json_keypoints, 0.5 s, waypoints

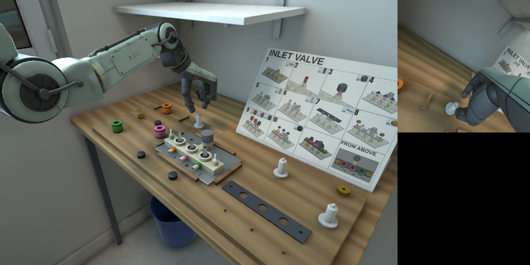R 565 -425 102, 0 0 -100, 46 -89 0, 15, tips 19 32 149, 20 81 150, 8 52 89, -13 48 80. Base. Camera -176 -351 448, 85 -8 -52, -11 -99 -2
{"arm": {"points": [565.5, -425.0, 222.4, 556.9, -409.4, 102.4, 573.0, -440.8, 102.4], "thumb": [19.4, 32.1, 148.6], "index": [20.3, 80.5, 149.8], "middle": [7.6, 52.4, 89.5], "ring": [-13.3, 48.4, 79.8]}, "base": [0.0, 0.0, 0.000]}

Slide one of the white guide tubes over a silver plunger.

{"arm": {"points": [567.9, -426.3, 219.0, 559.6, -410.7, 99.0, 575.8, -442.4, 99.0], "thumb": [19.5, 31.9, 148.6], "index": [20.0, 80.5, 149.8], "middle": [7.9, 51.9, 88.8], "ring": [-13.3, 48.7, 79.6]}}
